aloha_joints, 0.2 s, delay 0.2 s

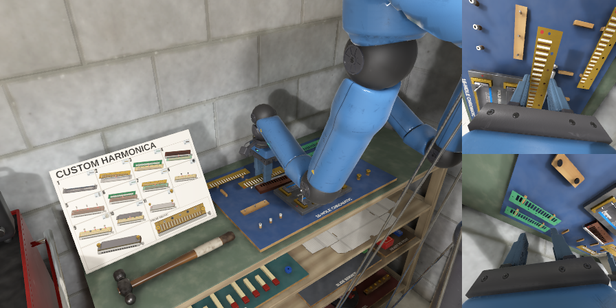R joints 7 1 115 15 -89 -51, 531 -213 147, 47 21 -86, -68 71 -20, 47. L joints -10 13 95 0 -107 -80, 507 143 86, 1 1 -100, 100 0 1, 37. Torso joints 780. Base. Camera -287 726 757, 74 -43 -51, -53 -85 -5
[-0.171, 0.225, 1.651, -0.007, -1.869, -1.400, 0.39, 0.125, 0.025, 1.998, 0.267, -1.547, -0.881, 0.50, 0.780, 0.000, 0.000, 0.000]

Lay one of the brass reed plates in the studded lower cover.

[-0.381, 0.075, 1.871, -0.003, -1.945, -1.189, 0.35, 0.039, 0.269, 1.589, 0.119, -1.710, -1.327, 0.50, 0.780, 0.000, 0.000, 0.000]
